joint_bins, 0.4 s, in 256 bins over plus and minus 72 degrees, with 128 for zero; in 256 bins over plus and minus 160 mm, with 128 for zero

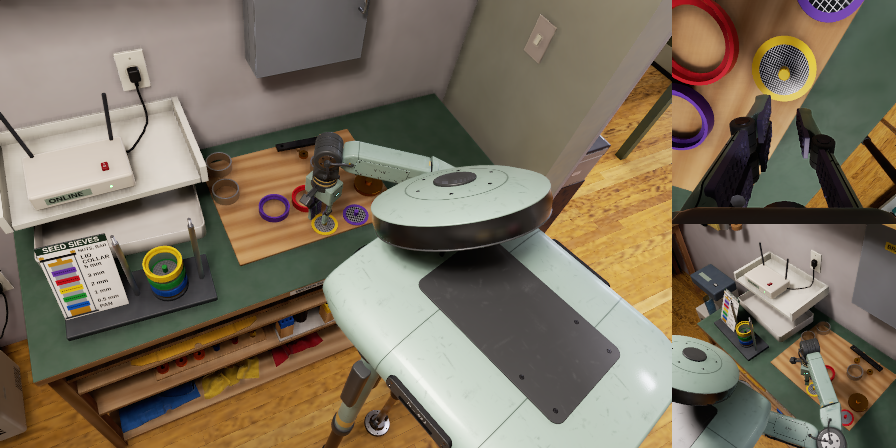R joints 88 96 -75 132 -76 97 -56, 545 -124 887, 0 0 -100, -98 -21 0, 23. Torso joints 619. Base. Camera -50 462 1975, 40 -44 -80, -64 -76 11

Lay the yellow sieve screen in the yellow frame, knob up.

131 125 124 125 123 127 121 49 128 128 128 128
